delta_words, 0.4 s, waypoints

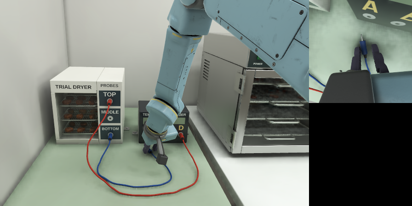R -8 382 665, -23 89 40, 86 0 50, 25. Camera 396, 1 32 95, 100 -4 0

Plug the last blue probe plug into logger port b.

R right 0 close 25
